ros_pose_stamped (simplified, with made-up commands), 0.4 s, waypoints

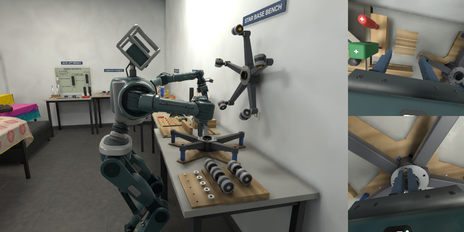R 419 -29 97, 0 0 -100, -2 100 0, 9. L 569 320 250, 27 -1 -96, -5 -100 0, 66. Base. Camera 53 -1190 500, 17 96 -23, 99 -17 0
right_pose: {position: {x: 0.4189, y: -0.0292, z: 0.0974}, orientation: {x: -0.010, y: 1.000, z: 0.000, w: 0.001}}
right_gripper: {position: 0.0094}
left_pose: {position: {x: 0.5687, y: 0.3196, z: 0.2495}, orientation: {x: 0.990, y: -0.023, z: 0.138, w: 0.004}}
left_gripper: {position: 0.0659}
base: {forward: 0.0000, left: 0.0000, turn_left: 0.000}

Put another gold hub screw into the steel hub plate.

right_pose: {position: {x: 0.4187, y: -0.0289, z: 0.0896}, orientation: {x: -0.010, y: 1.000, z: 0.000, w: 0.001}}
right_gripper: {position: 0.0000}
left_pose: {position: {x: 0.5686, y: 0.3197, z: 0.2496}, orientation: {x: 0.990, y: -0.023, z: 0.138, w: 0.004}}
